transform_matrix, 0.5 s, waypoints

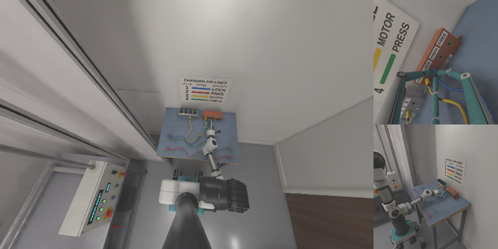R 644 -175 45, 95 0 -32, -32 1 -95, 10, tips 0 -14 200, 9 5 200, -9 5 200. Base. Camera 34 0 1149, 45 4 -89, 9 -100 0
matrix: 0.000 -0.317 0.948 0.644 -1.000 0.008 0.003 -0.175 -0.008 -0.948 -0.317 0.045; gripper: 0.010; thumb: 0.000 -0.014 0.200; index: 0.009 0.005 0.200; middle: -0.009 0.005 0.200
base: 0.000 0.000 0.000

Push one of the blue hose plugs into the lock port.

matrix: -0.001 -0.311 0.951 0.667 -1.000 0.010 0.002 -0.176 -0.010 -0.950 -0.311 0.049; gripper: 0.000; index: 0.007 0.003 0.199; middle: -0.006 0.004 0.199
